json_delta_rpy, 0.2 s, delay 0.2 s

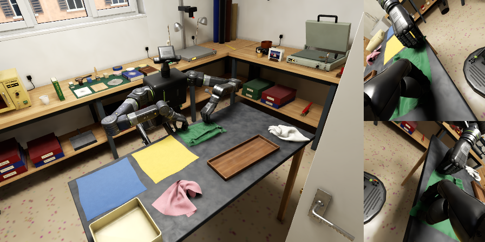R 334 -105 15, 0 0 -100, 18 98 0, 22, tips 15 28 125, 21 65 126, 4 65 125, -13 66 122, -28 68 109. L 384 78 15, 0 0 -100, 0 100 0, 0, tips 14 -40 125, 21 -51 126, 2 -48 125, -13 -47 122, -28 -49 109. Base. Camera 1319 -738 823, -70 46 -54, 59 80 -8

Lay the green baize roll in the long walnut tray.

{"right": {"position": {"x": 0.5, "y": 2.5, "z": 0.9}, "grip": 0.11, "thumb": {"thumb_x": 0.0, "thumb_y": 1.6, "thumb_z": 0.0}, "index": {"index_x": 0.0, "index_y": -2.5, "index_z": -0.1}, "middle": {"middle_x": 0.0, "middle_y": -2.4, "middle_z": 0.0}, "ring": {"ring_x": 0.0, "ring_y": -3.2, "ring_z": -0.5}, "little": {"little_x": -0.1, "little_y": -2.7, "little_z": 0.0}}}
